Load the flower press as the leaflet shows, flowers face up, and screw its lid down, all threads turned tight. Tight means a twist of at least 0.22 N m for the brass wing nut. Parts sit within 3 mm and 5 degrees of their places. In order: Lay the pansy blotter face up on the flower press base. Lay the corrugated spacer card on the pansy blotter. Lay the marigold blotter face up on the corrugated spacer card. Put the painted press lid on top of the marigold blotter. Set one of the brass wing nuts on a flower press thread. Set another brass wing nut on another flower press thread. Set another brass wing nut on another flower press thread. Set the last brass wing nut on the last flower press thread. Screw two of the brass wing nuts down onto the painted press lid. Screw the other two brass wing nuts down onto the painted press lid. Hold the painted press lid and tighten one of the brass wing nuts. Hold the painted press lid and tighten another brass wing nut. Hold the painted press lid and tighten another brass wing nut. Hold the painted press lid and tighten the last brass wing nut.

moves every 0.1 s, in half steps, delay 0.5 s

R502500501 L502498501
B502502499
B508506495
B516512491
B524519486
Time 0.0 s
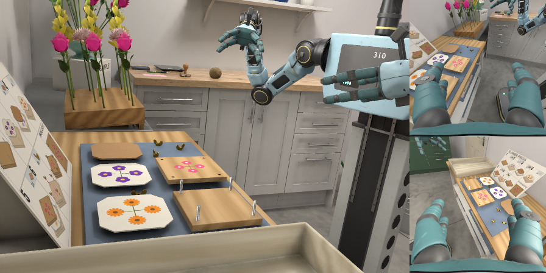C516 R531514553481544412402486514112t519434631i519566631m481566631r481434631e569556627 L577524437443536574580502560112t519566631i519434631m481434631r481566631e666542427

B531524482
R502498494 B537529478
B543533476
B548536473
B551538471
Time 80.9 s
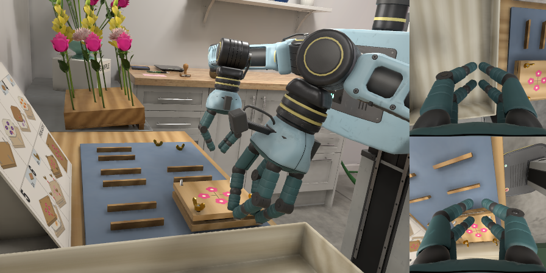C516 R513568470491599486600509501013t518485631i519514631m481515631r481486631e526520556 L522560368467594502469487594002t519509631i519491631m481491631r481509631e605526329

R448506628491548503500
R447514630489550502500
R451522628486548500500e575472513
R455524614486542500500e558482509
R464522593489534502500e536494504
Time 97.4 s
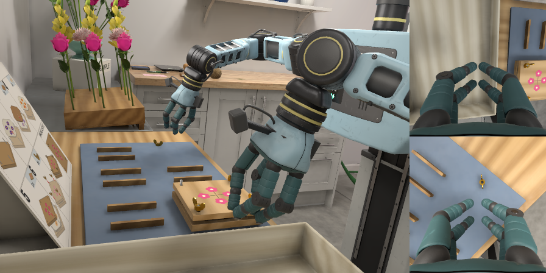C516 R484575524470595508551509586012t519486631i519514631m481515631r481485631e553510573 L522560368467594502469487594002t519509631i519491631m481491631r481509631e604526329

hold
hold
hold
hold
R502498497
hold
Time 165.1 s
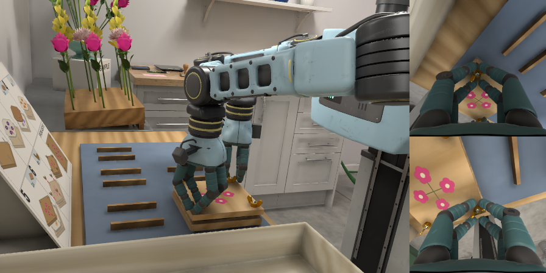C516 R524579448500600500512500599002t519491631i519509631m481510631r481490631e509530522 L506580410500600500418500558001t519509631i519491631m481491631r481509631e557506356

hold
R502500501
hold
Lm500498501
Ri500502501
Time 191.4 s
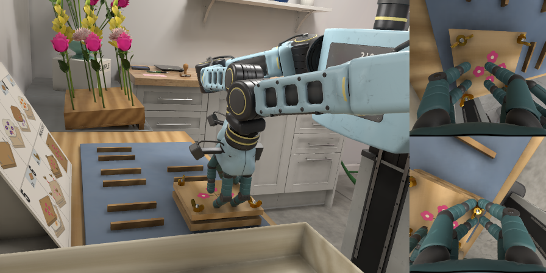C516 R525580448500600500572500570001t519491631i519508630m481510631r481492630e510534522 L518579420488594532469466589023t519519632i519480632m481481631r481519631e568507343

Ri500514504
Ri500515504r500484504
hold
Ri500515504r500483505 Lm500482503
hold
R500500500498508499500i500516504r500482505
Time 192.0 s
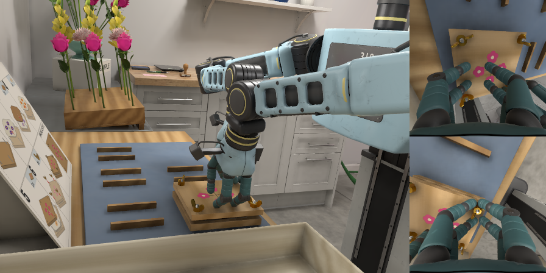C516 R524580448500600500579500561001t519491631i519508630m481510631r481492630e511534522 L518579420488594532470466589023t519519631i519480631m481481631r481519631e569507343

R498502499500522500500r500482504
R498502499500534500500
R498502499500532500500i500517504r500481504
hold
Lm500481504
Ri500517504
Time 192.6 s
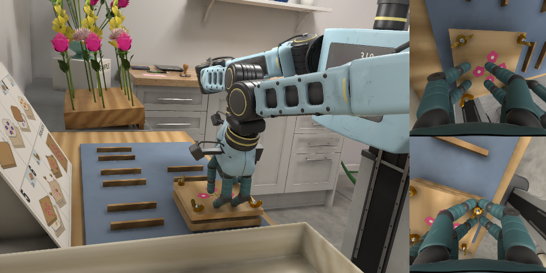C516 R524580448500600500581500559002t519491631i519508631m481510631r481492631e511534522 L518579420488594532470466589023t519519631i519480631m481481631r481519631e569507343

Rr500480505 Li500486504
Ri500518504r500479505
R500500500500508500500
R500502500500522500500
R500502500500534500500
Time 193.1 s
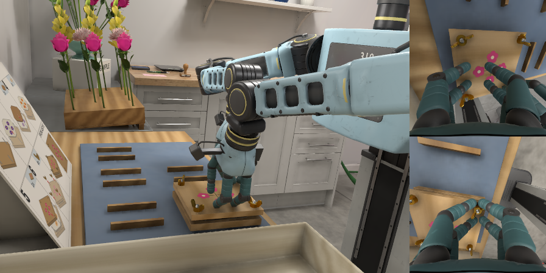C516 R524580448500600500588500548002t519491631i519509631m481510631r481492630e511535522 L518579420488594532470466589023t519519631i519480631m481481631r481519631e569507343

R500502500500532500500r500478505
Ri500520505r500477505
Rr500476505
Rr500475505 Li500485503
Ri500522506
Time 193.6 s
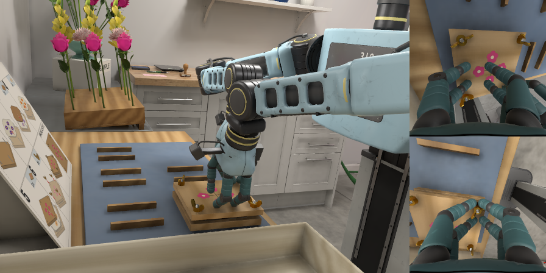C516 R524580448500600500590500544001t519491631i519508630m481510631r481492631e511535522 L518579420488594532470466589023t519519631i519480631m481481631r481519631e569507343

Rr500474505
R498502499500506500500i500523506r500473505 Lm500481503
R497502501500472500500i500524505
R497498501500438500500r500472505 Li500485502
R497478501500440500500i500524505r500473504
R496456500500460500500
R485446497500472500500i500492498r500509498
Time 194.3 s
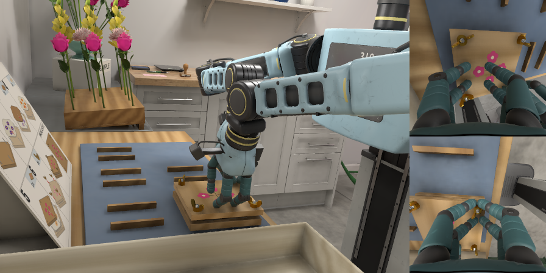C516 R525580448500600500592500538000t519491631i519507630m481510631r481493630e511535522 L518579420488594532470466589022t519519631i519481631m481481631r481519631e569507343

R468450494500472500500i500483496r500520497
R453468491500466500500i500482496r500520497
R442484491500460500500r500513497
R435496489500456500500
R433500490500454500500
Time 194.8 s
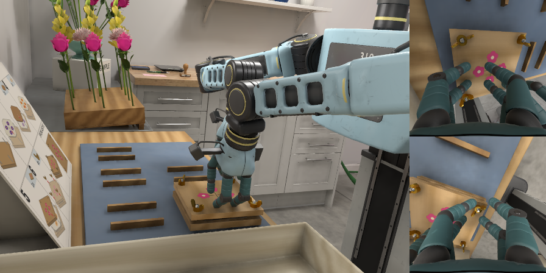C516 R524576448500600500576500565023t519491631i519530636m481510631r481468635e510532522 L518579420489594532470466589023t519519631i519480631m481480631r481519631e569507343

R433500490500454500500
R433502490499454502500
R433502490499454502500
R434502488499454502500
R435504489499456502500
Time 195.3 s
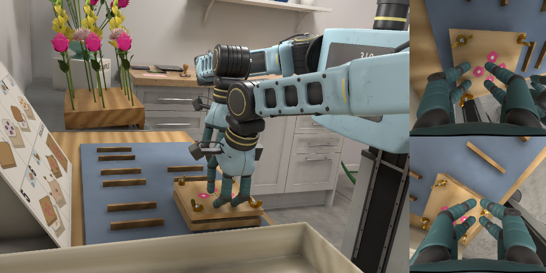C516 R514571446500600500557500582004t519491631i519511632m481510631r481489631e509528521 L518579420489594532470466589023t519519631i519480631m481480631r481519631e569507343

R439510492499458502500 Li500486503
R445520493501466503500
R455530492502470501500
R470526495500446500500
R483516496499416502500 Lm500482503
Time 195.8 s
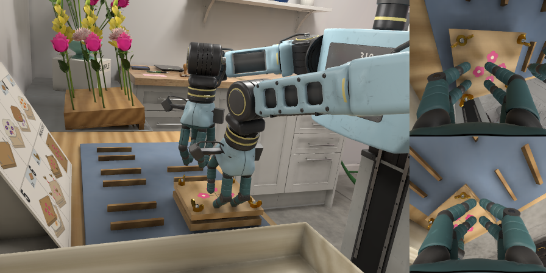C516 R500571444501600500528500596003t519491631i519510632m481510631r481490631e508526519 L518579420489594532470466589023t519519631i519480631m481480631r481519631e569507343

R494506498499390502500
R498502499499376502500
R500500500500372500500
R500500500500370500500
R500500500500370500500
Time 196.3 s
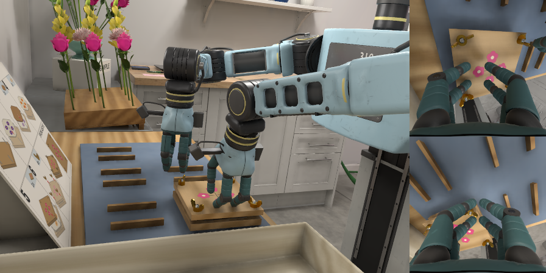C516 R491575443501600501499499600003t519491631i519510632m481510631r481490631e507526517 L518579420489594532470466589023t519519631i519480631m481480631r481519631e569507343

R500500500500368500500
R500500500500368500500
R500500500500368500500
R500500500500368500500
R501500498500368500500
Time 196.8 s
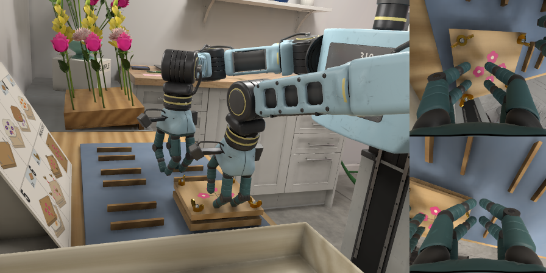C516 R490576443500600500424500565003t519491631i519510632m481510631r481490631e507525517 L518579420489594532470466589023t519519631i519480631m481480631r481519631e569507343

R501500498500368500500
R501500498500376500500
R500500500501410498500
R500500500501448498500
hold
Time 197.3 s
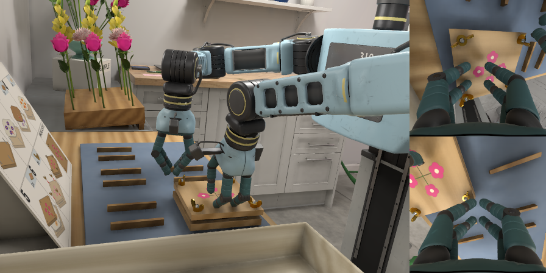C516 R490576443499600500402499480003t519491631i519510632m481510631r481490631e507523518 L518579420489594532470466589023t519519631i519480631m481480631r481519631e569507343

hold
hold
hold
hold
R520500484
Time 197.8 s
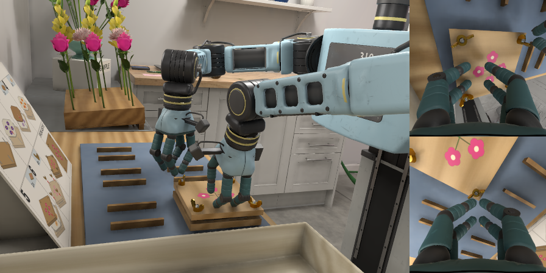C516 R490576443500600500435500424003t519491631i519510632m481510631r481490631e507522518 L518579420489594532470466589023t519519632i519480631m481480631r481519631e569507343

R536500471
R538500470
R528504478
R518518487
R509530494500508500500 Li500486503
R504528498500542500500
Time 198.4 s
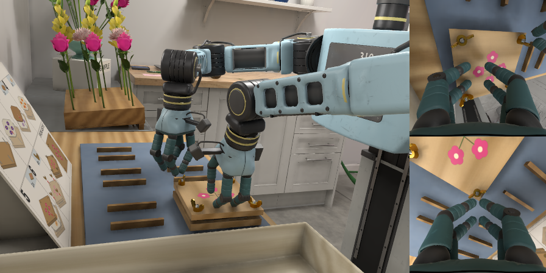C516 R492576442500600500436500423003t519491631i519510632m481510631r481490631e507522516 L518579420489594532470466589023t519519631i519480631m481480631r481519631e569507343

R501518498500582500500
R500508500499614502500
R500504500500628500500
R500502500500634500500
R501500498500636500500
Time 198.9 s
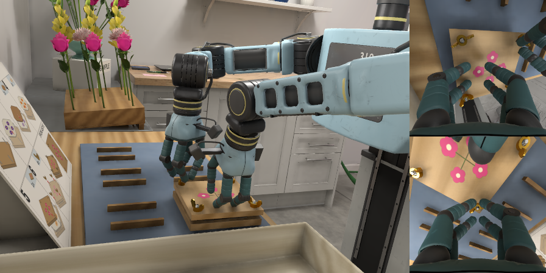C516 R496579439500600500434500425003t519491631i519510632m481510631r481490631e507524514 L518579420489594532470466589023t519519631i519480631m481480631r481519631e569507343

R501500498500638500500r500499501
R501500498500638500500
R501502498500638500500r500498501
R500502500500638500500
R500502500500638500500i500500499r500497501
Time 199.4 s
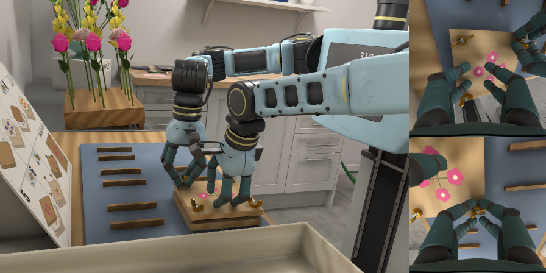C516 R496580439500600500400500493003t519491631i519510631m481510631r481491631e507526514 L518579420489594532470466589023t519519632i519480631m481480631r481519631e569507343

R500500500502638501500 Lm500482504
R501500498502638501500r500496501
R501500498500632500500
R501500498500596500500r500495502
R500500500500556500500i500501501
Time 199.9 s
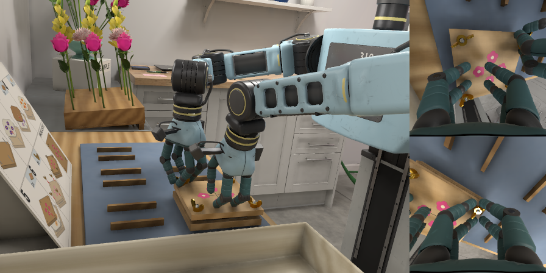C516 R496580439500600500436500577003t519491631i519509631m481510631r481492631e508529514 L518579420489594532470466589023t519519632i519480631m481480631r481519631e569507343

Rr500494502
hold
Ri500502501r500493502
hold
Ri500503501 Li500487503
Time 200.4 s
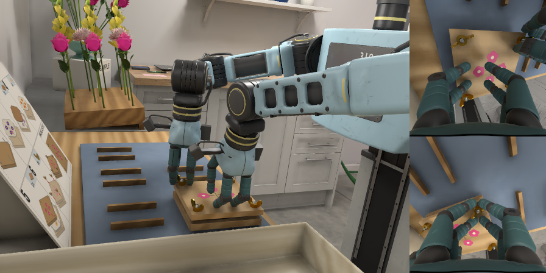C516 R496580439500600500514500599002t519491631i519509630m481510631r481493630e508531514 L518579420489594532470466589023t519519631i519480631m481480631r481519631e569507343

Rr500493503
hold
Rr500492503
R501500498500506500500i500504501
R501502498500522500500
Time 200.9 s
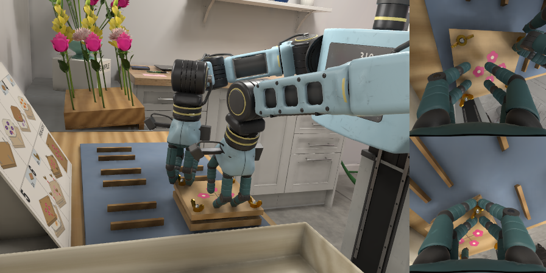C516 R496580439500600500519500598002t519491631i519508631m481510631r481492631e508531514 L518579420489594532470466589023t519519631i519480631m481481631r481519631e569507343

R501502498500538500500r500491502 Lm500482503
R501502498502536501500i500504501
hold
Ri500505502r500490503
hold
Ri500506502
Rr500489504
R501500498500508500500i500507502r500488504
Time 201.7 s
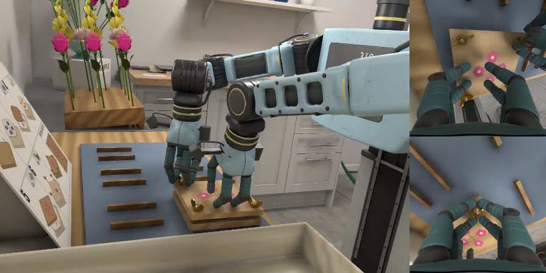C516 R496580439500600500532500595001t519491631i519508631m481510631r481492630e508531514 L518579420489594532470466589023t519519631i519480631m481480631r481519631e569507343

R501500498500524500500
R501502498500540500500i500507502
R501502498500536500500i500507502r500488503
Rr500487503
R501502498501514498500
Ri500508502
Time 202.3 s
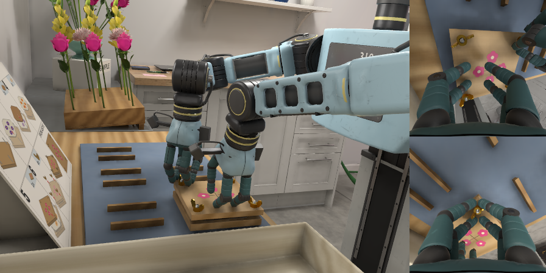C516 R496580439500600500537500593002t519491631i519509631m481510631r481492631e508531513 L518579420489594532470466589023t519519631i519480631m481480631r481519631e569507343

Li500487502
Rr500487504
R499500497500506500500
R499500497500522500500i500509503r500486504
R499502497500536500500
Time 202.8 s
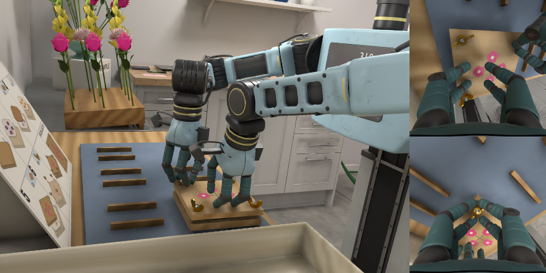C516 R496580439500600500552500586002t519491631i519509631m481510631r481491631e509532513 L518579420489594532470466589023t519519632i519480631m481480631r481519631e569507343

R499502497500536500500
hold
Ri500509503r500485504
hold
Ri500510503
Rr500484504 Li500487503
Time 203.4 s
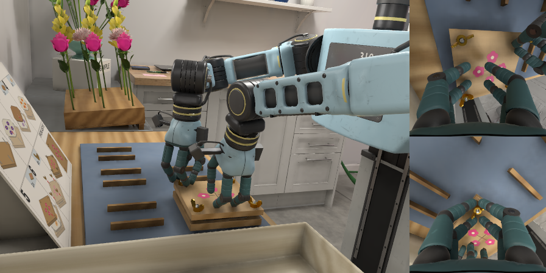C516 R496580439500600500561500579002t519491631i519509631m481510631r481491631e509533513 L518579420489594532470466589023t519519631i519480631m481480631r481519631e569507343

R501502498500506500500
R501502498500522500500
R499502497500538500500
R499502497500536500500
Ri500511503r500483505
Rr500482505
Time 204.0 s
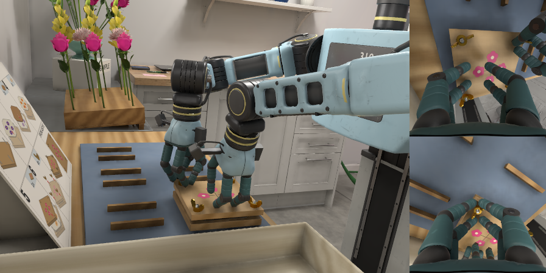C516 R496580439500600500566500575002t519491631i519509631m481510631r481491631e509533513 L518579420489594532470466589023t519519631i519480631m481480631r481519631e569507343

Ri500513503r500481505
Rr500480505
Ri500514504
R499502497502504501500r500479505
R499502497502468501500i500515504
